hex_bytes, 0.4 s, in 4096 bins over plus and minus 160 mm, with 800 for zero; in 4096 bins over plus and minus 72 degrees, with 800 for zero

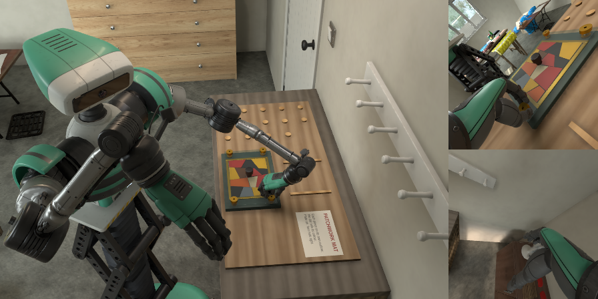R -72 628 499, 0 100 0, 89 0 -45, 96, tips 15 -12 123, 21 106 124, 4 106 125, -13 107 122, -28 104 102. L 133 1259 1166, -5 100 2, 95 5 -31, 14, tips 20 -32 124, 24 -59 124, 6 -64 125, -10 -43 56, -22 -42 51. Base. Camera 1319, -2 66 75, 100 4 0

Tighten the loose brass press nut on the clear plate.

8008008008008008000008008008008008008008008008008008008008008008008047FE8027FA7F764ACAE8508768138057C48078017A6814800800800800800800800800800
